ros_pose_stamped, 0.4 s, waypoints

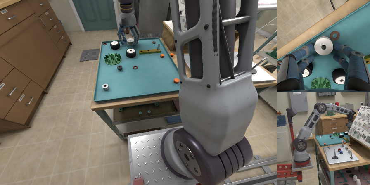R 925 145 24, 0 0 -100, -49 -87 0, 55, tips 18 -35 146, 18 36 146, -18 35 146, -18 -35 146. Base. Camera 318 179 317, 57 -9 -81, -16 -99 0
pose: {position: {x: 0.9246, y: 0.1446, z: 0.0242}, orientation: {x: 0.967, y: -0.256, z: -0.002, w: 0.001}}
gripper: {position: 0.0547}
thumb: {thumb_x: 0.0180, thumb_y: -0.0352, thumb_z: 0.1463}
index: {index_x: 0.0184, index_y: 0.0355, index_z: 0.1462}
middle: {middle_x: -0.0184, middle_y: 0.0354, middle_z: 0.1462}
ring: {ring_x: -0.0184, ring_y: -0.0354, ring_z: 0.1463}
base: {forward: 0.0000, left: 0.0000, turn_left: 0.000}

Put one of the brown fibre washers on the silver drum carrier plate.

pose: {position: {x: 0.9246, y: 0.1445, z: 0.0232}, orientation: {x: 0.967, y: -0.256, z: -0.002, w: 0.001}}
gripper: {position: 0.0255}
thumb: {thumb_x: 0.0180, thumb_y: -0.0236, thumb_z: 0.1464}
index: {index_x: 0.0184, index_y: 0.0222, index_z: 0.1458}
middle: {middle_x: -0.0184, middle_y: 0.0219, middle_z: 0.1458}
ring: {ring_x: -0.0184, ring_y: -0.0220, ring_z: 0.1459}
